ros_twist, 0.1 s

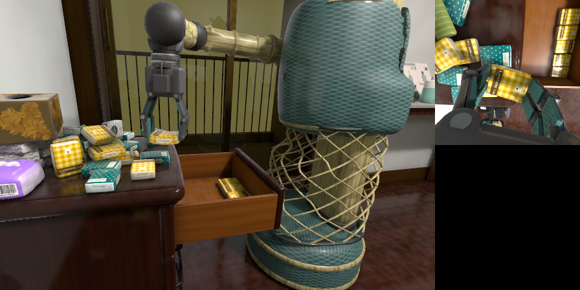R 639 392 745, 3 0 -100, -99 14 -3, 68. Base. Camera 580 924 872, -12 -95 -29, -99 12 3

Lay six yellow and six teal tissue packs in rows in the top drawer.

twist: {linear: {x: -0.141, y: -0.189, z: -0.041}, angular: {x: -0.04, y: 0.05, z: 0.16}}
gripper: {position: 0.067}
cmd_vel: {linear: {x: 0.000, y: 0.000}, angular: {z: 0.00}}
